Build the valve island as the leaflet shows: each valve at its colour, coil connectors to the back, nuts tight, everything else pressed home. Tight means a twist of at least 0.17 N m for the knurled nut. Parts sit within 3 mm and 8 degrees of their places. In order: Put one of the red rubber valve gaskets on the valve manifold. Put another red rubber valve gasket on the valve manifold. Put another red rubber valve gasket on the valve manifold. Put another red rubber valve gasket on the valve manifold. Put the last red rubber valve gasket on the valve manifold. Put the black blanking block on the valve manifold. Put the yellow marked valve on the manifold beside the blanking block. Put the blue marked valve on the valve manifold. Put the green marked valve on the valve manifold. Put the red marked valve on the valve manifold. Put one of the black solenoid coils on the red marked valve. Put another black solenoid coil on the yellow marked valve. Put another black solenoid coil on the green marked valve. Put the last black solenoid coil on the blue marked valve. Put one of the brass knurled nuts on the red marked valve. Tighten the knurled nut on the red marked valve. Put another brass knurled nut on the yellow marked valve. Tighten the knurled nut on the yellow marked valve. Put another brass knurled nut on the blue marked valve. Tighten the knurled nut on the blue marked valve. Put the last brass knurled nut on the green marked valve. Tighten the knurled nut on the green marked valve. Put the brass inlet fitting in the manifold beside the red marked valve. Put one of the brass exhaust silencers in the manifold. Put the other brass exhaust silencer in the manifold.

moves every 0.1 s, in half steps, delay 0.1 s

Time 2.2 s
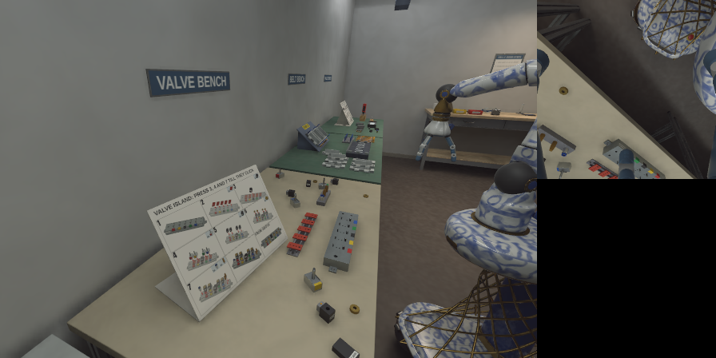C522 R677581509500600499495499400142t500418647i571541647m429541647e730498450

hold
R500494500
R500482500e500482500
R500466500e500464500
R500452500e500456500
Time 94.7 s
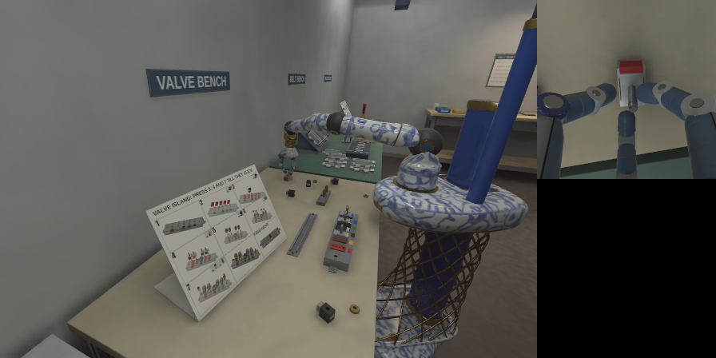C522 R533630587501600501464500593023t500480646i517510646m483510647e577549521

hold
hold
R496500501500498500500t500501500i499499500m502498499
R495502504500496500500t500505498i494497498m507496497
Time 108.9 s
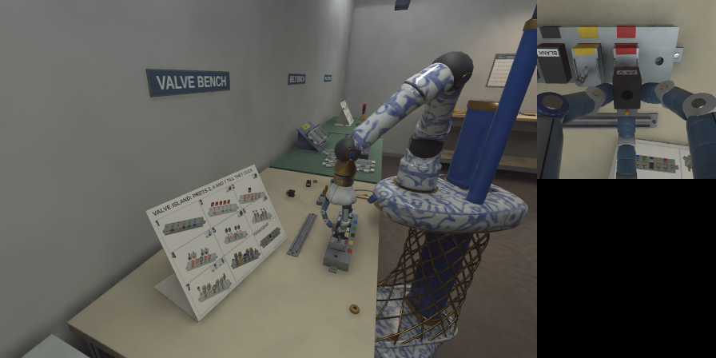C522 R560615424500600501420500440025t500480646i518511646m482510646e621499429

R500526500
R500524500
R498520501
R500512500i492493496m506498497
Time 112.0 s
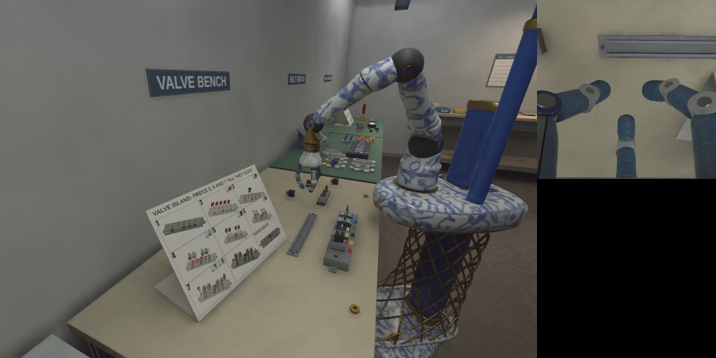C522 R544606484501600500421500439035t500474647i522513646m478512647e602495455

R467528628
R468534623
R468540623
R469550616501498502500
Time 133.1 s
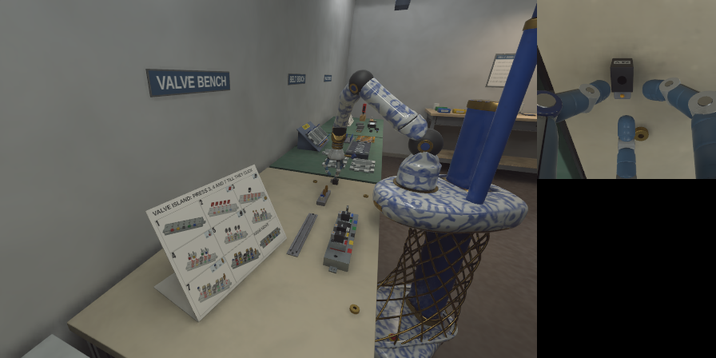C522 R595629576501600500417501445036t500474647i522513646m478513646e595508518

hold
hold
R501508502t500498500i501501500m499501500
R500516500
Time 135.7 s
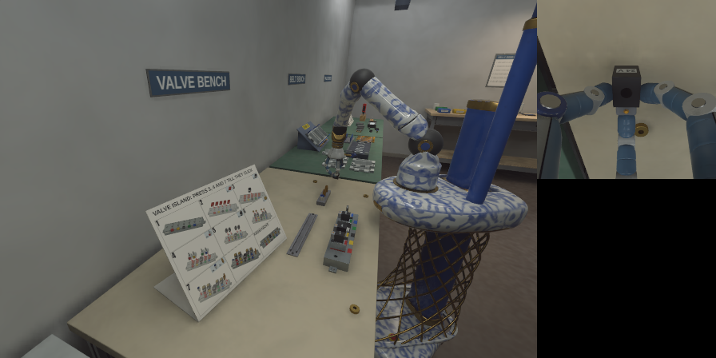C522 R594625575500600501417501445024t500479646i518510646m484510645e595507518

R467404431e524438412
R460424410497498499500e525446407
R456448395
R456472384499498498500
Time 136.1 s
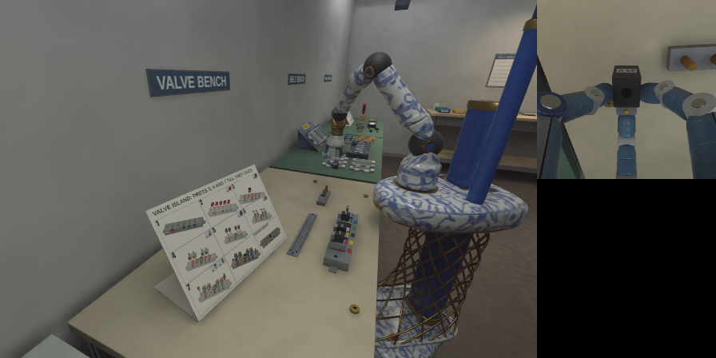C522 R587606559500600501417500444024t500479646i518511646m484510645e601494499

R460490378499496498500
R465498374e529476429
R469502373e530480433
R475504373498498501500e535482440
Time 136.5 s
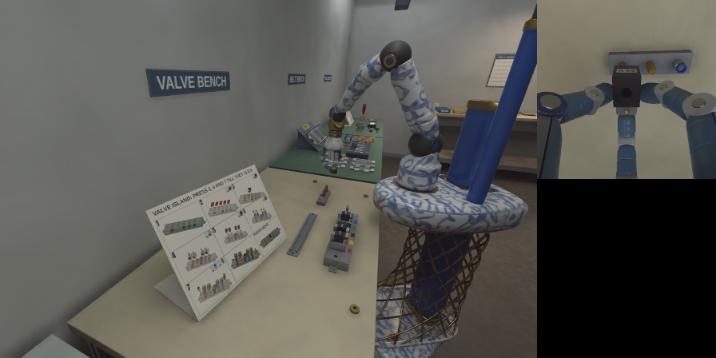C522 R579604533501600501418501443024t500479646i518511646m484510645e608486482

R482504372e540484446
R488504372498498501500i493494497m505498499e541486450
R493506370497498499500
R500508370497498499500
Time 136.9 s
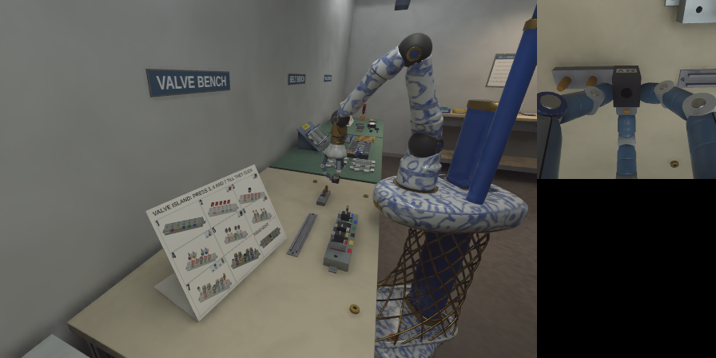C522 R576605505500600501419501442024t500479646i518510646m484510645e616483470

R505508372498498501500
R510510379498498501500
R513514388e524502461
R512516414e512506463
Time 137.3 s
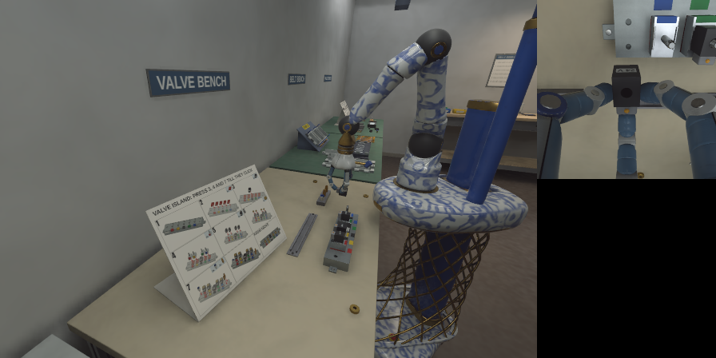C522 R577608479500600502419501441024t500479646i518510646m484510646e624481461

R510516441e503508475
R504510471
hold
hold
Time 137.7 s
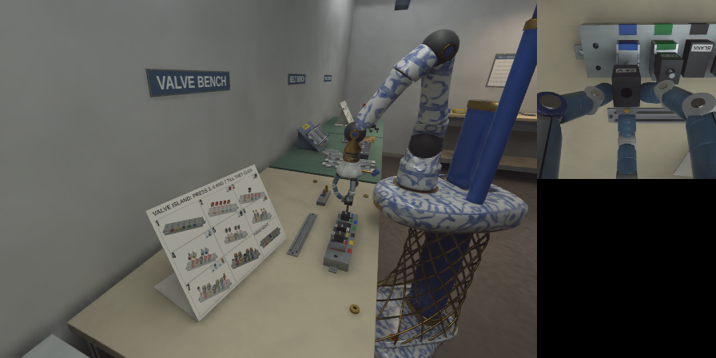C522 R579610468500600501419501441024t500479646i518510646m484510646e626483455

hold
R499502498i493493496m504497498
R499506498
R498508501
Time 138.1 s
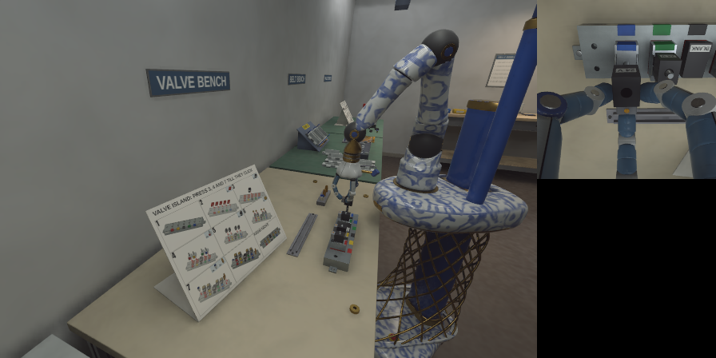C522 R579611468500600501419501441024t500479646i518510646m484510646e626483455

R498508501
R500510500
R500512500
R500516500
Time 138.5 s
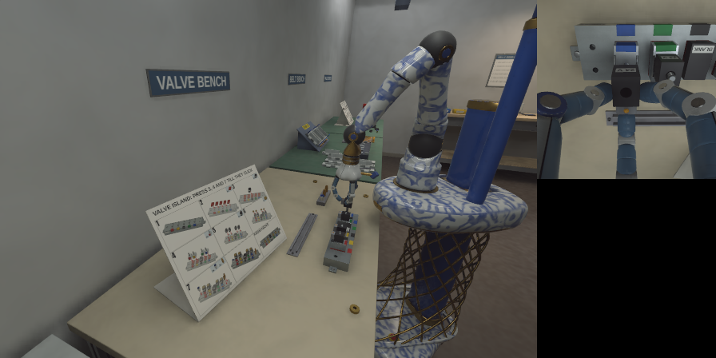C522 R578613468500600501419501441024t500479646i518510646m484509646e624484454

R500522500
R500526500
R500526500
R501524502i492494496m503498499
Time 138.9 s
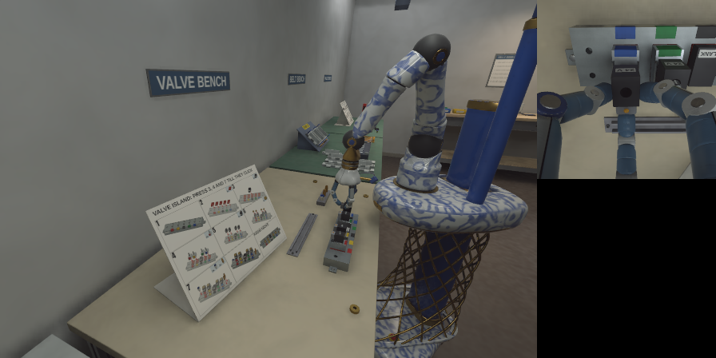C522 R578618468500600501419501441024t500479646i518510646m484509646e619486453

R500520500
R500512500
hold
hold
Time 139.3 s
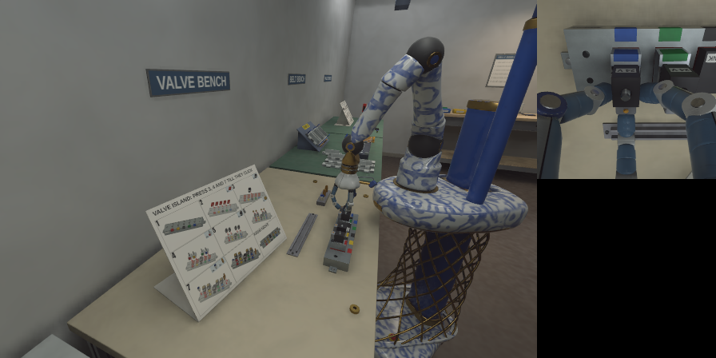C522 R578621468500600501420501441024t500479646i517510646m483509646e615488452

Rt500505498i495495497m503499499
Rt500502499i498498499m501500499
Rt500499500i501500500m499500500
Rt500499500i501501500m499501500
Rt500498500i502501500m498501500
Rt500498500i503501500m498502500
Rt500498500i503502500m498501500
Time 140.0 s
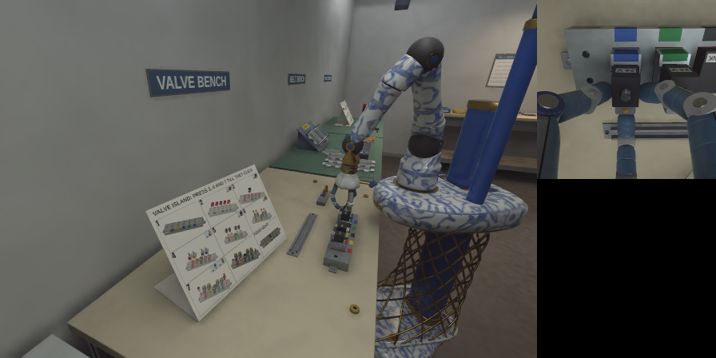C522 R578621468500600501420501441028t500477646i518510646m482510646e615488453

Rt500498500
Rt500499500i504502501
Ri504502501
R500498500t500501500
R500486500i504503501
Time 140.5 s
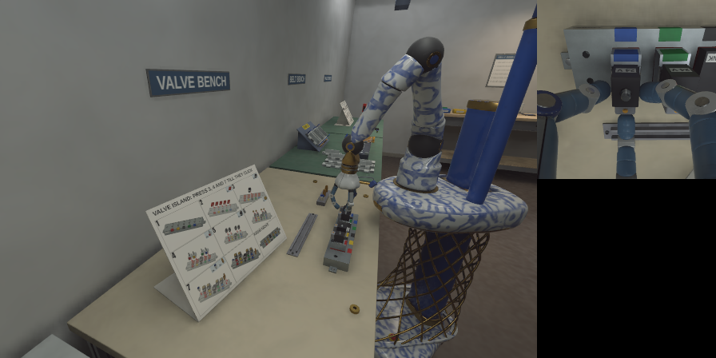C522 R578621468500600501419501441031t500475646i519511645m480511646e615488453

R500474500
R502462499i501501501m498501500
R500460500t500499500
R500474500i499500500
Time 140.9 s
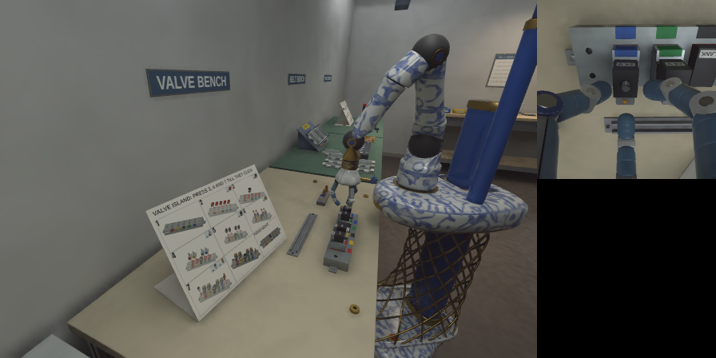C522 R579616468500600501419500441033t500476646i523513646m480511646e620485454

Rm499501501
hold
hold
Rt500499500m499501500
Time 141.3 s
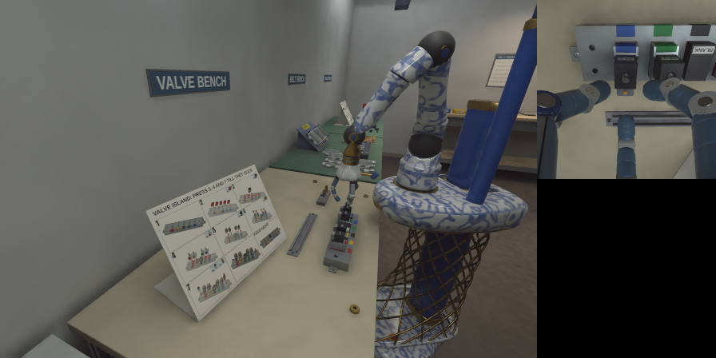C522 R578613468500600501419501441035t500475646i522513646m478513647e623484455

R500498500t500492503i507504503m493504502
Rt500474505i523513505m477513504
Rt500457503i539522503m462522503
Rt500456499i541524498m459524498
Rt500467495i530517495m470517495
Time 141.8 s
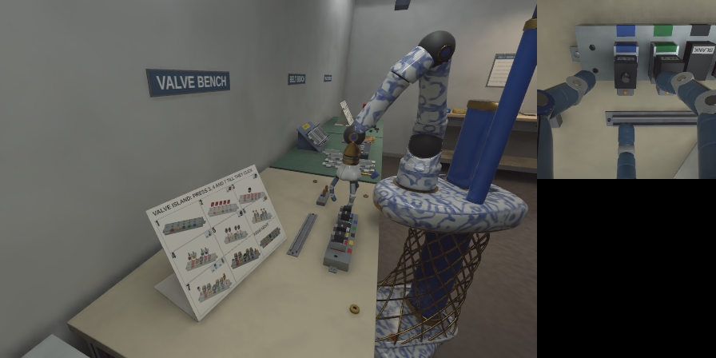C522 R579613468500600501419501441081t500451652i541524652m459524651e623483455

hold
Rt500492497
Rt500497499i502501499
Rt500499500
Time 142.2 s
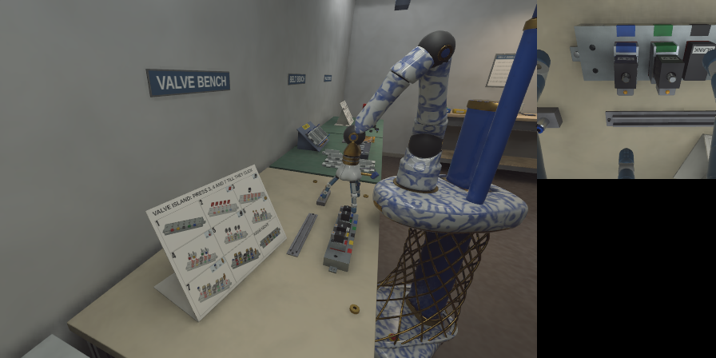C522 R579613468500600501419501441142t500418647i571541647m430540647e623483455

Rt500507500i498499500m502499500
R503500490500496500500t500514500i493496500m507496500
R503500480500492500500t500512500i490494500m511494500
R505500468500490500500t500509500i491495500m510495500
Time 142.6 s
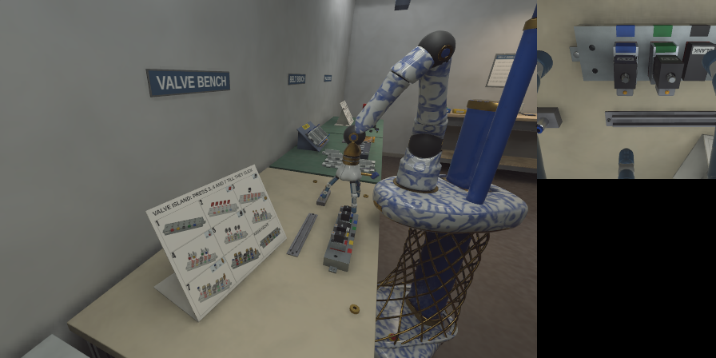C522 R579613467500600501420501440140t500424647i568539647m432539647e624483455

R506500459500486500500t500506500i491495500m510495500e513502484
R507500450500478500500t500505500i491495500m510495500e514502482
R508500443497472499500t500505500i491495500m510494500e513502484
R507500440497466499500t500505500i491495500m509494500
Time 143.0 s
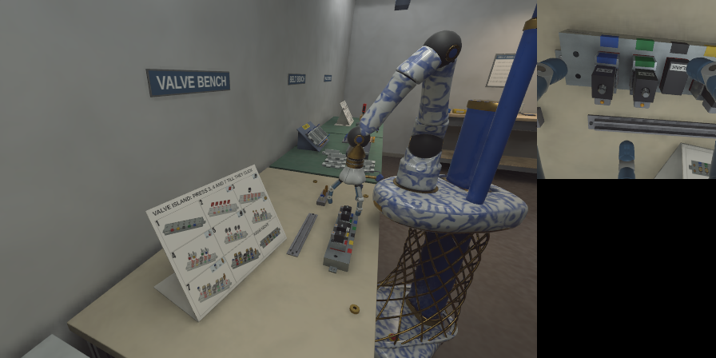C522 R580613459500600501427501431114t500435647i557533647m445532647e626484451

R506502436500462500500t500507500i491495500m509494500
R504502432500458500500t500507500i491495500m510494500
R505504434500454500500t500508500i491495500m510494499
R501504435498452501500t500508499i491494497m510494494
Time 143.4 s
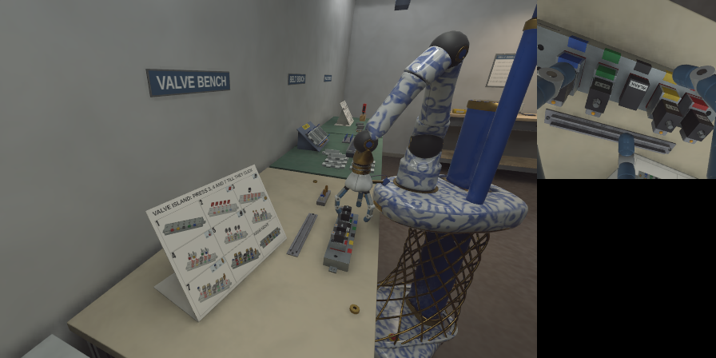C522 R581614445500600501449501414092t500442647i546527647m456525647e628485448

R499504434498448501500t500508500i490494494m511494490
R496504433497446499500t500508500i490494490m511494487
R495504436499446498500t500510496i489494488m510495491
R494506438500446500500t500512492i490495491m508495495
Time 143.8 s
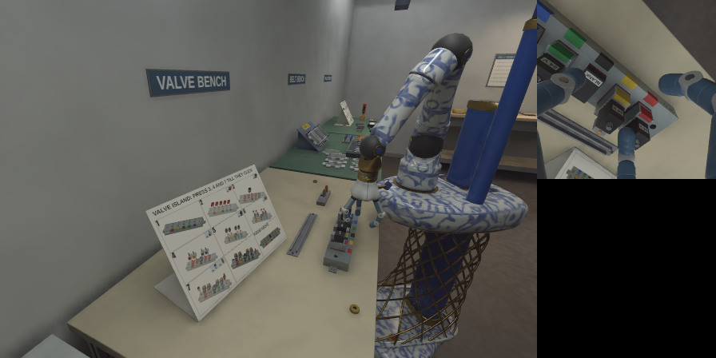C522 R581615431500600501485501401066t500451647i534519642m470517638e628487444

R492506439498446501500t500512489i492495495m503498499e493516475
R490506440498446501500t500512489i498499498m503498499
R490508440498446501500t500510493i497498499
R488508440498446501500t500507497
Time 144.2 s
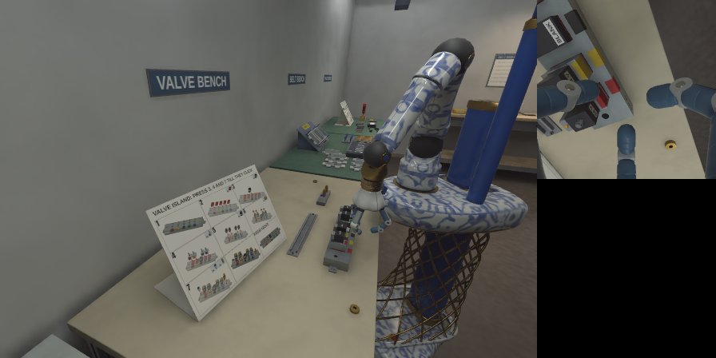C522 R579616418500600501526501403043t500467636i524514633m476514633e626490438

R487508443498446501500t500499504i497498499m503498499
R484510442498446501500t500493504i499500500m501500500
R482512441500446500500t500499499
R482512441500446500500t500505497
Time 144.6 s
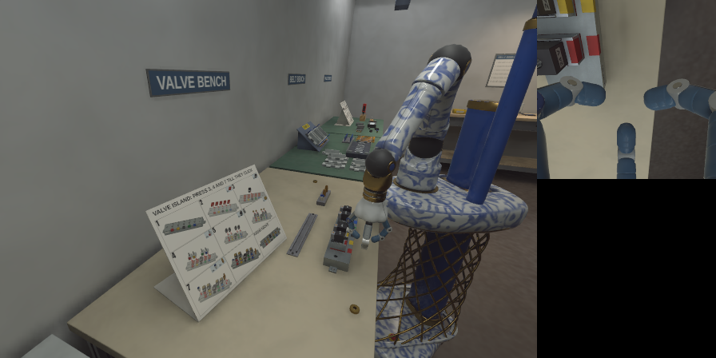C522 R576618405500600501562501422038t500469636i522513632m479512632e622495434

R480514441498446501500
R477514440498448501500m499500500e478532476
R475516441498450501500t500501499e477536474
R475518441498452501500e474540476
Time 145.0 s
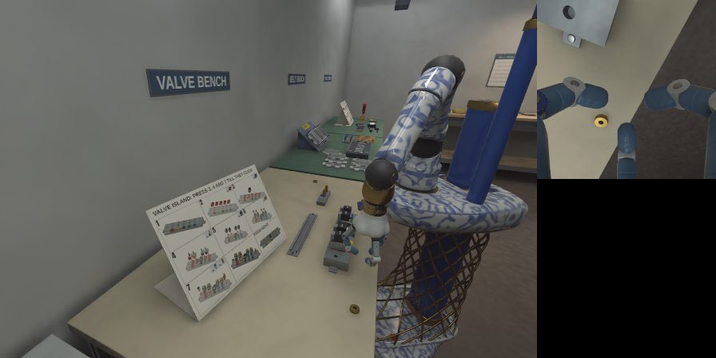C522 R572621392500600501588500452035t500474633i522513632m478513632e616502429

R474522443498454501500e471542479
R473524446498456501500e470546477
R474526448498462501500
R474528454498468501500
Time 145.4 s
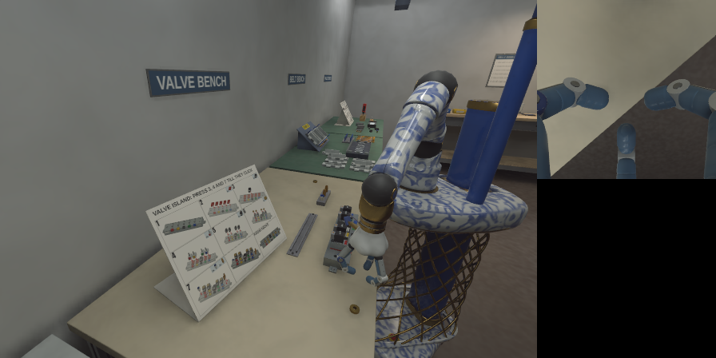C522 R566626379501600501599500486035t500474632i522513632m478513632e610511423

R476530460498474501500
R482530470498480501500
R488530479498484501500
R491526488498490501500
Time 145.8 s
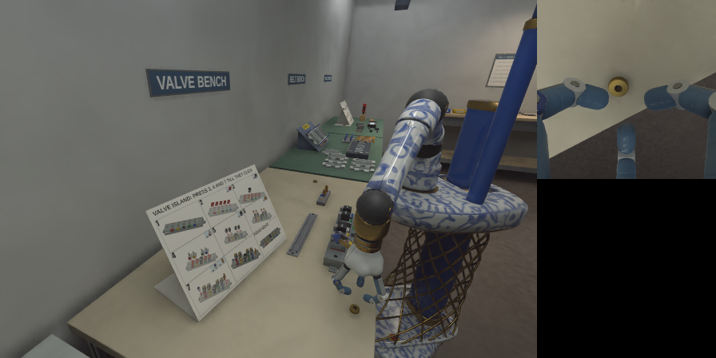C522 R562632371501600501600499506035t500474632i522513632m478513632e605522419

R496520495498494501500
R499510498
hold
hold
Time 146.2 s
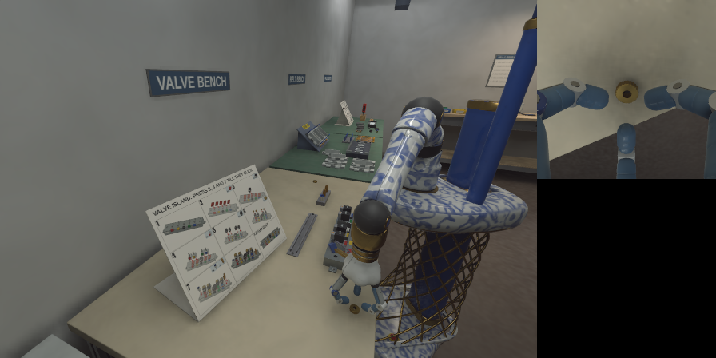C522 R561637369501600501599499512035t500474632i522513632m478513632e603526418

R502508499
R502516499
R502522499
R500524500
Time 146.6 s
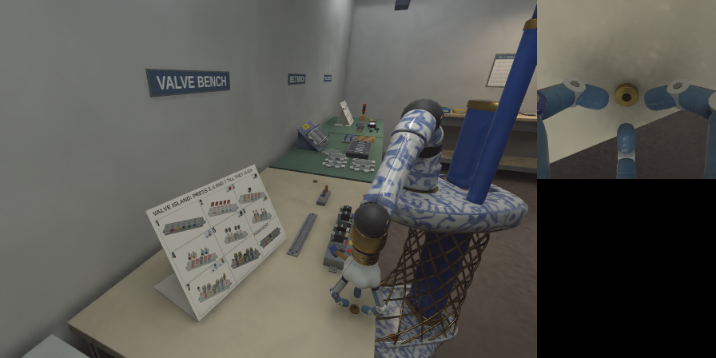C522 R561639369501600500599499512035t500474632i522513632m478513632e603527418

R501522502
R501518502
R500510500
hold
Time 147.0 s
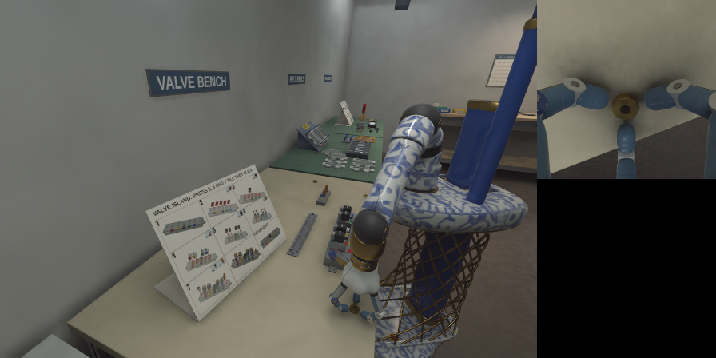C522 R561644369501600501599499512035t500474632i522513632m478513632e602530417

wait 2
Rt500505500i496497500m504498500
hold
Rm504498500
Rt500503500i496498500m504498500
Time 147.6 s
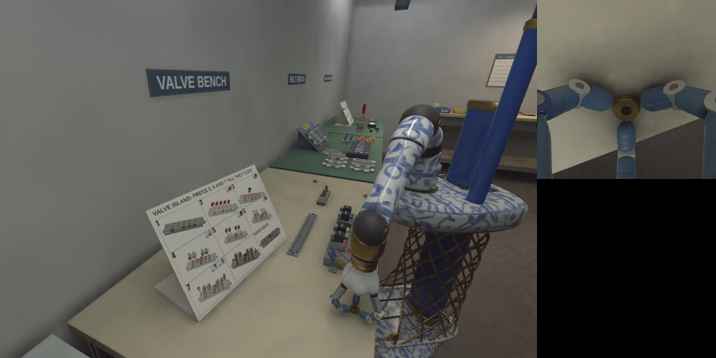C522 R561644369500600500599500512028t500478632i519511632m481511632e602530417

Rt500503500i496498500m504498500
Rt500503500i496498500m504498500
Rt500504500m503498500
Rt500500499i498499499m502499499
Rt500502498i496497497m504497497
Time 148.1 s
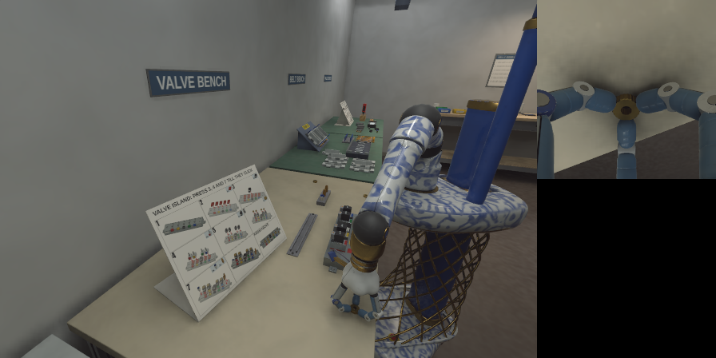C522 R561644369500600500599500512021t500481633i516509633m484509633e602530417

Rt500503497i493496495m507496495
R500490500
R499470503t500505497i493496496m507496496
R499442509500498500500t500505498
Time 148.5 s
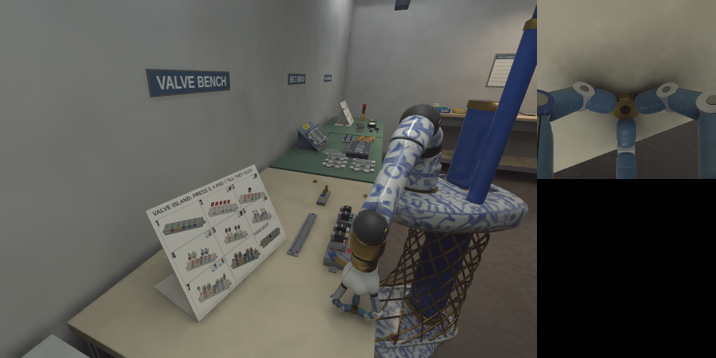C522 R561643369500600500599500512019t500481632i515508632m485508632e602529417

R501418521502496499500e519440521
R502404540502494499500
R504402561500492500500t500505497
R502414585500492500500
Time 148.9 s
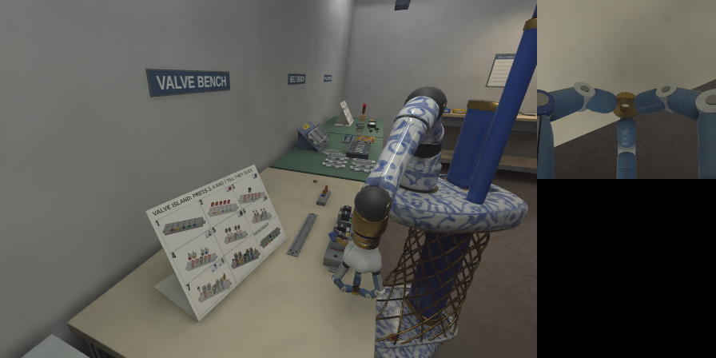C522 R561627373500600500599500514019t500482632i515508632m486508632e605517422

R503434604502492499500
R503458616504490499500
R506484622504490499500e511450562
R504502623502492499500e507462557
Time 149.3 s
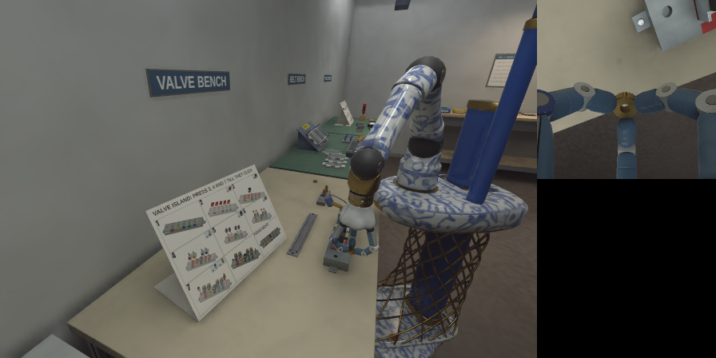C522 R562613394500600500598500521019t500482632i515508632m486509632e609499437

R504510618501494497500e497470559
R503516597501496497500e485480555
R502520568502496499500e480492542
R502518540e484500525
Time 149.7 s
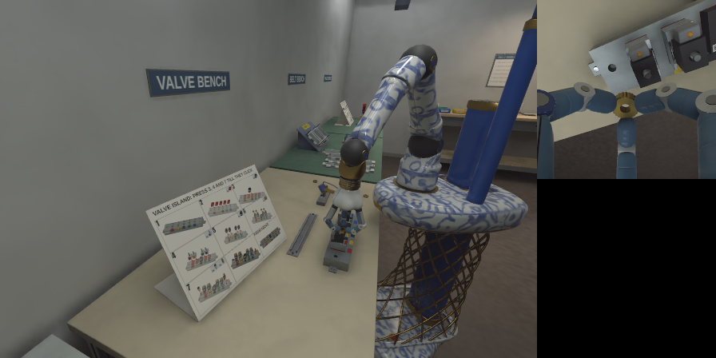C522 R562614418500600500597500525019t500482632i515508632m486509632e608492450

R500508517
hold
hold
hold
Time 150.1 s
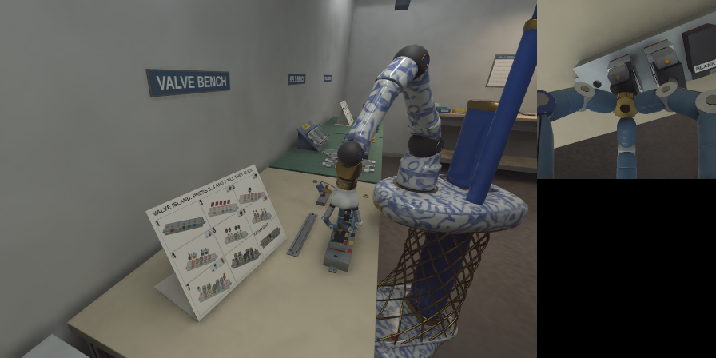C522 R563617423500600500596499526019t500482632i515508632m486509632e606492453

R504502499
R506506498
R504508499e491504505
R500508500e488504509
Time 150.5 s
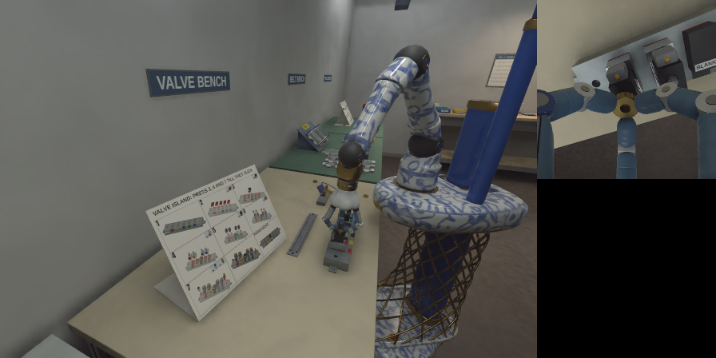C522 R563618423501600501596499526019t500482632i515508632m486509632e606493453

R498508501
R500508500500508500500i493497496m505495496
R500506500500546500500
R499502498500588500500
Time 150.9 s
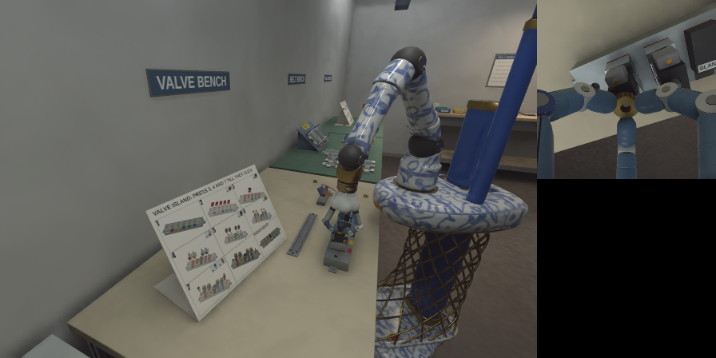C522 R563620423501600501598499520019t500482632i515508632m486508632e604494453

R499502498500608500500
R499502498500614500500
R499502498500614500500e521504464
R497502499500614500500
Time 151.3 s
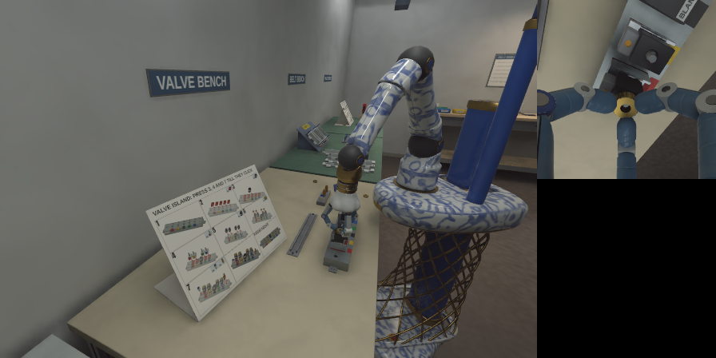C522 R563620423501600501583500445019t500482632i515508632m486508632e607494449

R497502499500614500500
R497502499500612500500
R498502501500612500500
R498502501500614500500e521510464
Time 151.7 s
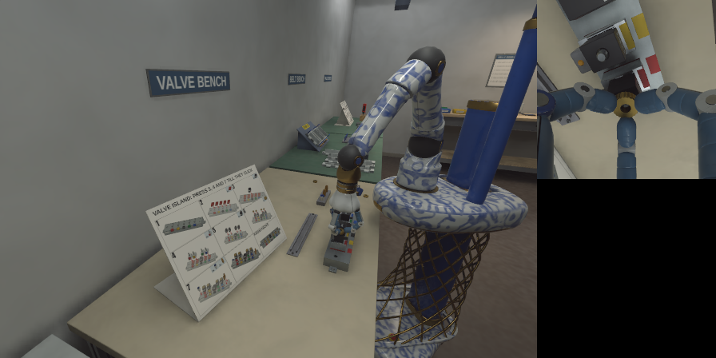C522 R563619422500600501515500401019t500482632i515508632m486508632e611495442

R498502501500614500500
R498502501500614500500
R498502501500612500500
R499502503500612500500e523516464
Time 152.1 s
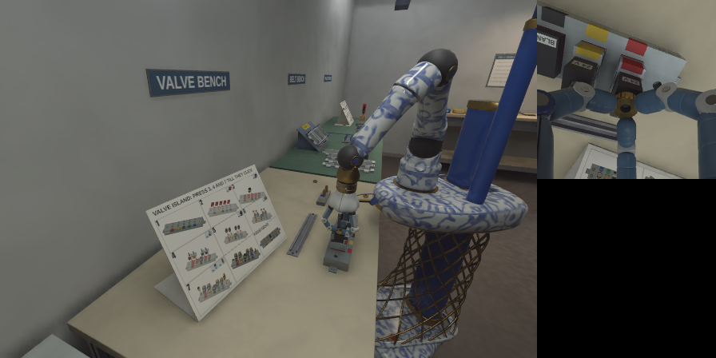C522 R562619423500600500437501423019t500482632i515508632m486508632e615496436

R499502503500614500500
R501502502500614500500
R501502502500614500500
R501502502502614499500
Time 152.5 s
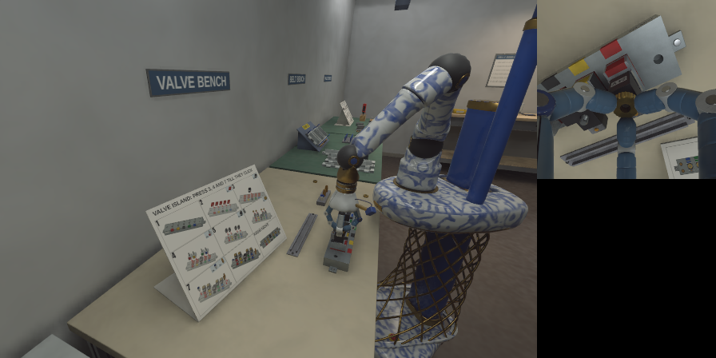C522 R562619423500600500400500495019t500482632i515508632m486508632e620500429

R501502502502614499500e524526461
R501502502501612502500
R503502501501612502500
R503502501500614500500e521528466
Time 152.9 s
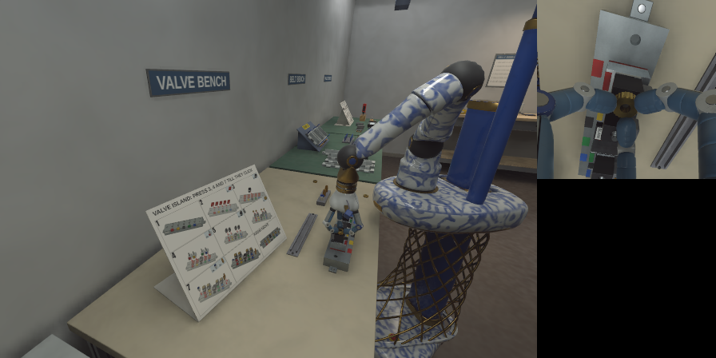C522 R562619423500600501429499571019t500482632i515508632m486508632e624504422

R502502499500614500500
R502502499500614500500
R502504499500612500500e518532470
R502504499500612500500
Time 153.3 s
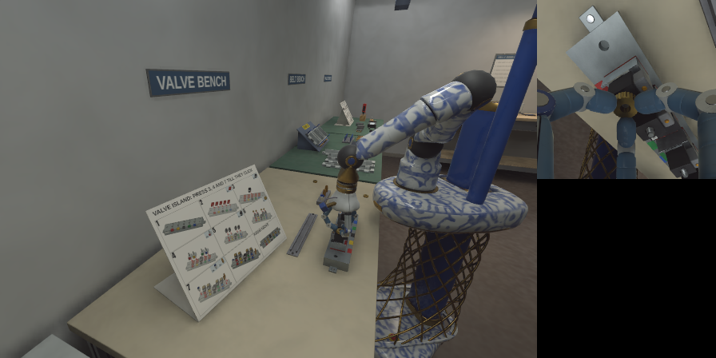C522 R562619423500600500506500600019t500482632i515508632m486508632e628510415

R502502499500612500500
R501502497500614500500e517536472
R501504497502614499500
R501504497502612499500e517546470
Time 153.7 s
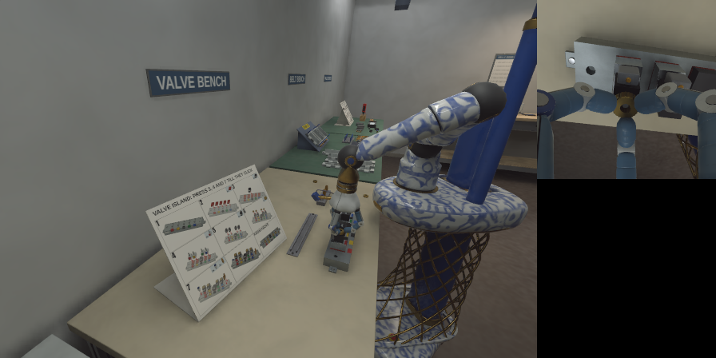C522 R562619423499600500578500563019t500482632i515508632m486508632e632516410

R501504497500612500500
R501504497500606500500e513538478
R499504498500568500500
hold
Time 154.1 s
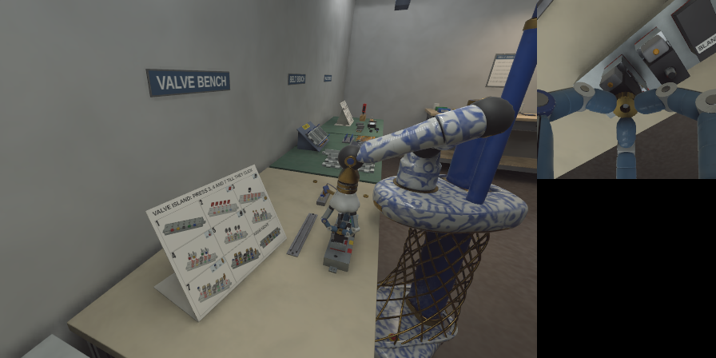C522 R562619423499600500600501490019t500482632i515508632m486508632e635524405

hold
hold
R500504500t500503499i496498498m502497499
R498504501500496500500t500499500i499500500m501500500
R498504501500482500500i501500500m499500500
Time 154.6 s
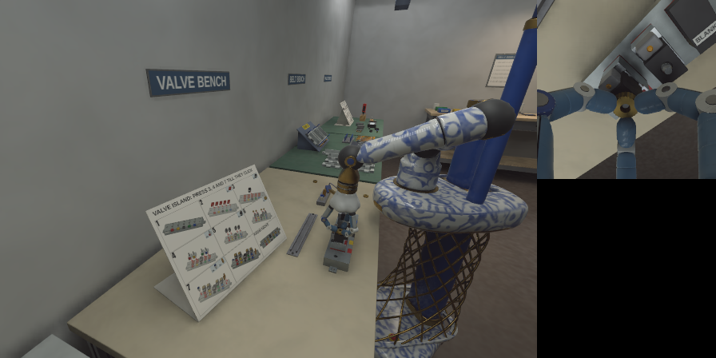C522 R562619423499600501599501486019t500482632i515508632m485508632e635526404

R498504501500462500500t500498500i502501500m498501500
R498504501500430500500t500497500i503501500
R500502500500402500500t500497500i503501500m497502500e490478514
R500500500500390500500i503501500m497502500
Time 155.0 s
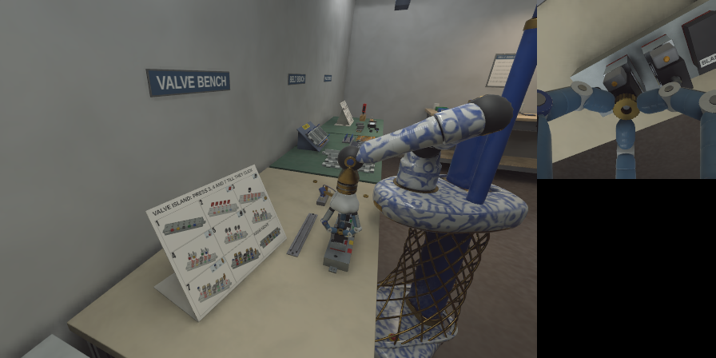C522 R562620423499600500597501524023t500479632i517510632m483509631e634523405

R500498500500388500500m498502500e489472517
R500498500500388500500m498502501
R500500500500388500500i501501501
R500500500500388500500e487472522
